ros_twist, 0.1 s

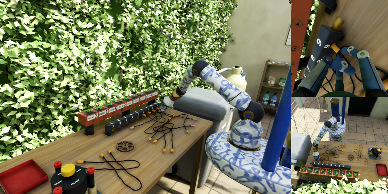R 699 -197 41, 65 0 -76, -76 0 -65, 25, tips 0 29 102, 14 8 146, -14 8 147. Base. Camera -16 976 602, 56 -76 -32, -79 -61 4

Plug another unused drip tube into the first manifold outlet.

twist: {linear: {x: -0.128, y: 0.023, z: 0.127}, angular: {x: 0.00, y: 0.00, z: 0.18}}
gripper: {position: 0.024}
thumb: {thumb_x: 0.000, thumb_y: 0.000, thumb_z: 0.000}
index: {index_x: 0.000, index_y: 0.000, index_z: 0.000}
middle: {middle_x: 0.000, middle_y: 0.000, middle_z: 0.000}
cmd_vel: {linear: {x: 0.000, y: 0.000}, angular: {z: 0.00}}
